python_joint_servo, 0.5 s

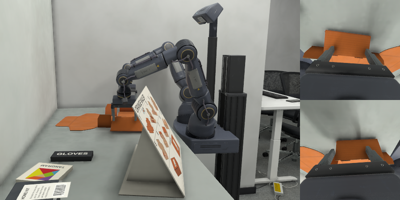R joints 6 22 10 96 -8 62 -82, 464 -183 70, 1 29 -96, -100 3 0, 100. L joints 5 23 5 92 -5 66 -90, 475 211 70, -1 -29 -96, 100 -3 0, 100. Torso joints 369. Base. Camera 453 1565 422, -8 -98 -19, -100 8 1
right.servo_j([0.104, 0.378, 0.174, 1.677, -0.134, 1.089, -1.425])
right.gripper.move(0.100)
left.servo_j([0.093, 0.402, 0.080, 1.604, -0.096, 1.146, -1.579])
left.gripper.move(0.100)
torso.move(0.369)
base.move(0.000, 0.000, 0.000)

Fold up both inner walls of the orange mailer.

right.servo_j([0.113, 0.352, 0.186, 1.636, -0.111, 1.159, -1.439])
right.gripper.move(0.099)
left.servo_j([0.156, 0.380, 0.109, 1.537, 0.001, 1.247, -1.654])
